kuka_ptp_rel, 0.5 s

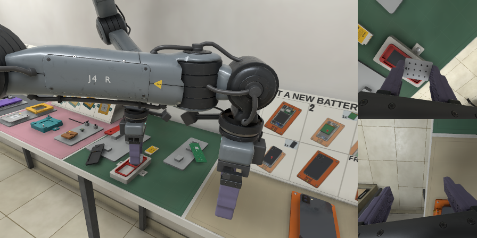R joints 6 -1 -12 86 16 -93 9, 460 -180 180, -1 0 -100, 22 98 0, 94. L joints 6 22 -58 89 -46 -65 -73, 233 60 73, -1 -4 -100, 7 -100 4, 47. Torso joints 746. Base. Camera 366 -497 470, -1 90 -43, 100 4 6

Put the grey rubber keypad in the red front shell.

R: PTP_REL {A1 0.06, A2 -0.02, A3 0.02, A4 -0.09, A5 -0.01, A6 0.05, A7 0.00}
L: PTP_REL {A1 7.55, A2 5.17, A3 -17.93, A4 2.12, A5 8.59, A6 7.65, A7 -19.15}
L: GRIP(43.4)
